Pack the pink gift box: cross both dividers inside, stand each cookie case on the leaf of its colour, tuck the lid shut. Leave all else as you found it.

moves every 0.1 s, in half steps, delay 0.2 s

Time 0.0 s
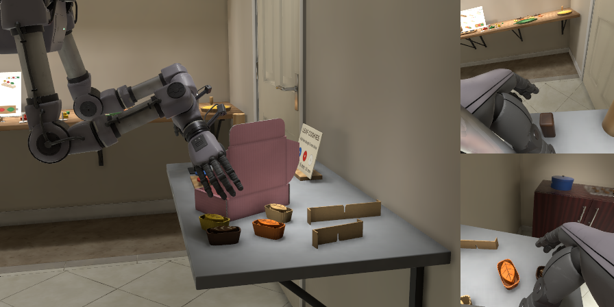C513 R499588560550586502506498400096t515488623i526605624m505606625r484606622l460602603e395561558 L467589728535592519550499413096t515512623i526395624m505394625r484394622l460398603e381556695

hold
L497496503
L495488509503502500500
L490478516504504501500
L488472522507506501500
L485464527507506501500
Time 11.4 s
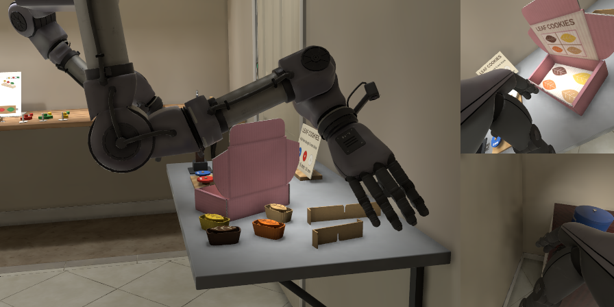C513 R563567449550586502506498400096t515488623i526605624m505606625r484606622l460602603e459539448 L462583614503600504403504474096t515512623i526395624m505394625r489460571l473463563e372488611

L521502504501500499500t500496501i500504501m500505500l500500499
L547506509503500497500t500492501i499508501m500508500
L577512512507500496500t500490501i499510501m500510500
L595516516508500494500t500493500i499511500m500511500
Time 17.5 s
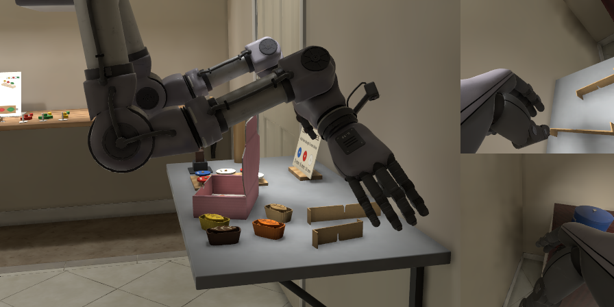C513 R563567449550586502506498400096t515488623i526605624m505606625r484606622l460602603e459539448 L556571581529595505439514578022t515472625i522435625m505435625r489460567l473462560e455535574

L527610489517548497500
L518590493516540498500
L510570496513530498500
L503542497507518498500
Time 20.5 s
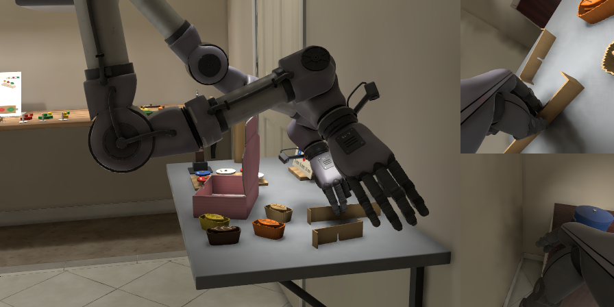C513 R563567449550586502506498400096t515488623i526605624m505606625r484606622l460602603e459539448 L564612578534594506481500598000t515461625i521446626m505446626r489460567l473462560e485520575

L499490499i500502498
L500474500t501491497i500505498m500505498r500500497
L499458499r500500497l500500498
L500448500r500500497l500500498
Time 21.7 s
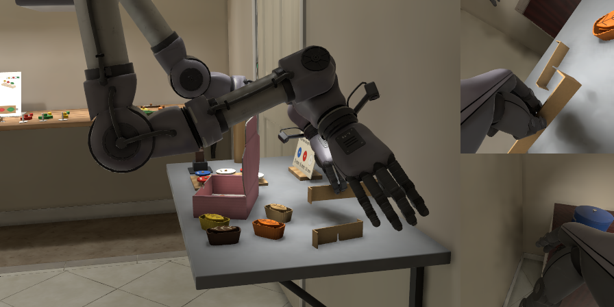C513 R563567449550586502506498400096t515488623i526605624m505606625r484606622l460602603e459539448 L563598578534594506481500598000t515460624i521446625m505447625r488459558l473462553e474527573

L486472512496472502500
L471454519493454502500
L458438524490440499500
L443426525490434496500
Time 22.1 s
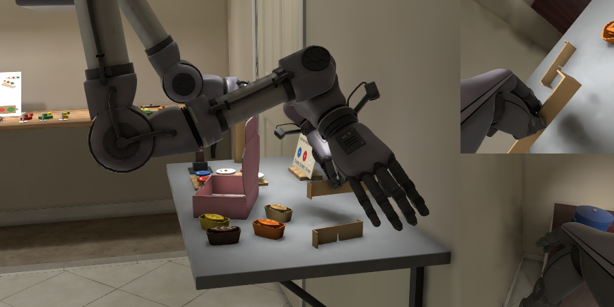C513 R563567449550586502506499400096t515488623i526605624m505606625r484606622l460602603e459539448 L561593580531594510463502593000t515460624i521446625m505447625r488458557l472461552e465532572

L434418526490436493500
L426412529490436488500
L420410529493440485500
L416412527497448483500
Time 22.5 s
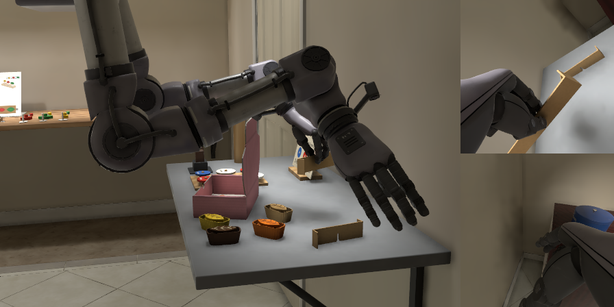C513 R563567449550586502506499400096t515488623i526605624m505606625r484606622l460602603e459539448 L547576586529594517425511566000t515460624i521446625m505447625r488458557l472461552e441539570

L416416527498454482500
L410418528501456482500
L407422528504460482500
L400430526505462483500
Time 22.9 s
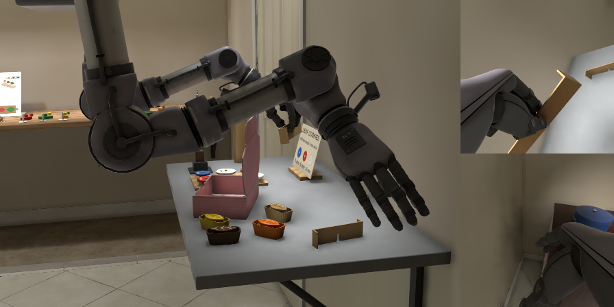C513 R563567450550587502506499400096t515488623i526605624m505606625r484606622l460602603e459539448 L529558592533591526410523536000t515460624i521446625m505447625r488458557l472461552e418538568

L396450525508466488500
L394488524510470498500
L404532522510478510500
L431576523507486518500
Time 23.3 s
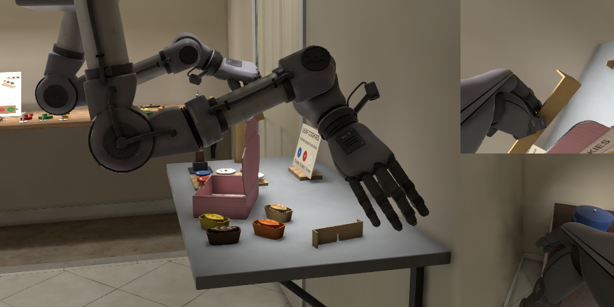C513 R563567449550587502506499400096t515488623i526605624m505606625r484606622l460602603e459539448 L508547597533586538405529514000t515460624i521446625m505447625r488458557l472461552e394531563

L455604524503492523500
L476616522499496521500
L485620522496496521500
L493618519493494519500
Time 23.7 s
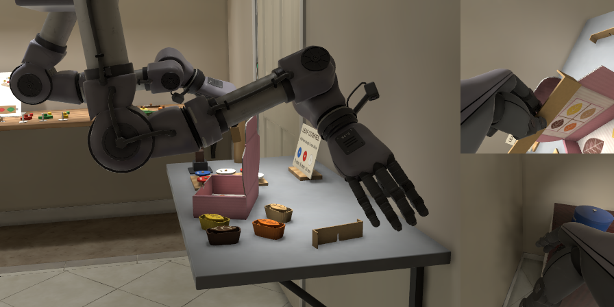C513 R563567449550586502506498400096t515488623i526605624m505606625r484606622l460602603e459539448 L497567602518589542402516508000t515458624i521447625m505448625r488458557l472461552e387527565

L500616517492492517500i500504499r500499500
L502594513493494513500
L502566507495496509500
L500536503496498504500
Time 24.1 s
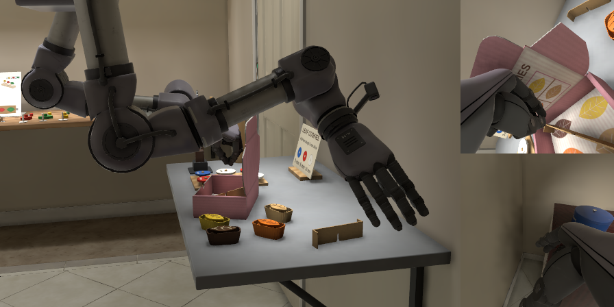C513 R563567449550586502506498400096t515488623i526605624m505606625r484606622l460602603e459539448 L496590606505592538400504503000t515457623i521447625m505449624r488458557l472461552e394530566

hold
hold
Lt500497499i500503499m500501500r500501501l500500501
L499500501i500502499m500501500
L496502502499510501500t500501500i500499500m500497501r500501503l500501503
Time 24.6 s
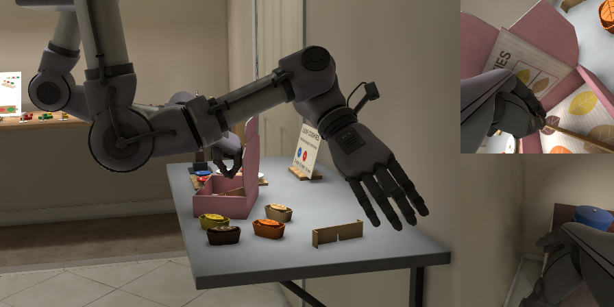C513 R563567449550586502506498400096t515488623i526605624m505606625r484606622l460602603e459539448 L496595606503593537400502502000t515457624i521447625m505449624r488458557l472461552e396531566

L493504502496522502500t500509501i501492501m500490501r500501505l500501505
L489508503496538502500t500513501i501489500m500486501r500502507
L485510505494550500500t500512501i501489500r500501505l500501505
L480514503496556502500m500494500r500501503
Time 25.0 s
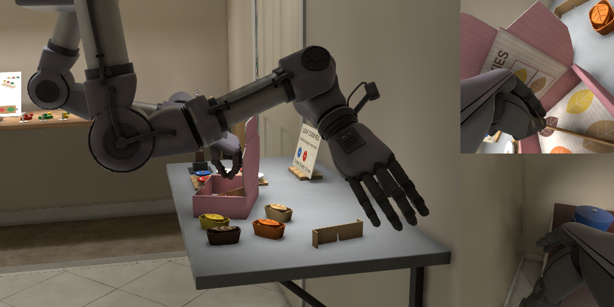C513 R563567449550586502506498400096t515488623i526605624m505606625r484606622l460602603e459539448 L494596606507594534401501517009t515464624i521441626m505441625r489459563l473462557e393529573

L482514505497558503500
L484514502500556503500r500500501
L487514502501550501500
L489512500501540499500
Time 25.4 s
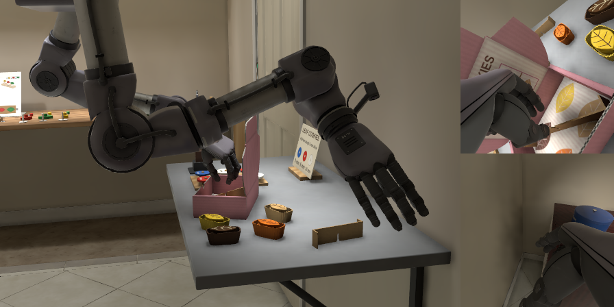C513 R563567450550586502506499400096t515488623i526605624m505606625r484606622l460602603e459539448 L491599606518594528416500555022t515471625i522434625m505435625r489460566l473463560e390523590

L494508500501528499500
L497504500500516500500
L500502500
hold
